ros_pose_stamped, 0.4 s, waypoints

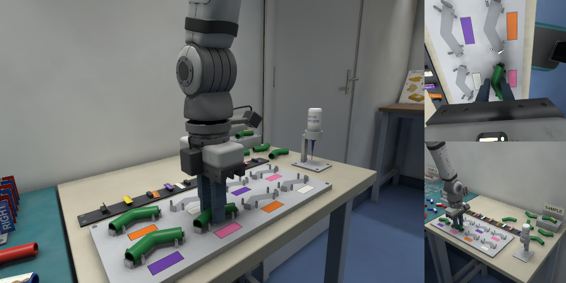R 435 110 29, 0 0 -100, -97 -23 0, 23. Camera 113 238 235, 89 -37 -25, -39 -92 -4
pose: {position: {x: 0.4348, y: 0.1096, z: 0.0286}, orientation: {x: -0.786, y: 0.619, z: -0.001, w: 0.001}}
gripper: {position: 0.0233}

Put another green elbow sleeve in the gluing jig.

pose: {position: {x: 0.4350, y: 0.1096, z: 0.0262}, orientation: {x: -0.786, y: 0.619, z: -0.001, w: 0.001}}
gripper: {position: 0.0364}
